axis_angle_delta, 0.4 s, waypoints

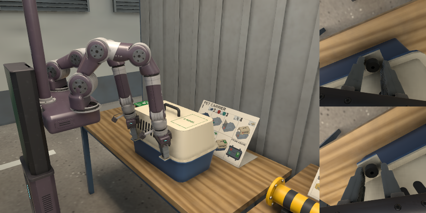R 363 -363 167, 21 5 -98, 27 96 10, 33. L 354 -103 166, 20 2 -98, 52 85 12, 33. Base. Camera -288 -1182 780, 57 75 -33, 80 -61 0

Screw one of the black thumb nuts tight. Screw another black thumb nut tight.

right position: -0.1 0.0 0.0; rotation: -0.21 -0.03 0.98 49.9; gripper: 3.3
left position: -0.1 0.0 0.0; rotation: -0.20 -0.01 0.98 50.3
base: 0.0 0.0 0.0
